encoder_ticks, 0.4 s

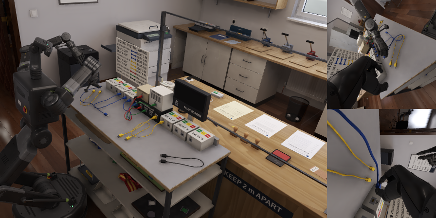R joints 125 -13 -136 83 20 -10 59, 546 200 942, 75 9 -66, -18 98 -7, 4, tips 18 32 124, 19 57 126, 6 45 63, -10 43 56, -22 41 51. L joints 117 69 -96 77 129 -82 -86, 502 401 1074, 35 0 -94, 0 100 0, 20, tips 15 -22 124, 15 -71 126, 7 -43 74, -10 -40 66, -21 -39 59. Torso joints 249. Base. Camera -505 -1617 1941, 61 62 -49, 74 -67 9
3466,1895,496,2990,2273,1931,2723,4,18,32,124,19,57,126,6,45,63,-10,43,56,-22,41,51,3384,2836,953,2925,3512,1110,1070,20,15,-22,124,15,-71,126,7,-43,74,-10,-40,66,-21,-39,59,249,0,0,2048

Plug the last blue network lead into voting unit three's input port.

3359,1872,460,2817,2384,2000,2598,0,20,54,116,20,35,116,6,45,63,-11,42,56,-21,41,51,3384,2837,953,2926,3511,1109,1070,20,15,-23,124,15,-71,126,7,-43,74,-10,-40,66,-21,-39,59,249,0,0,2048
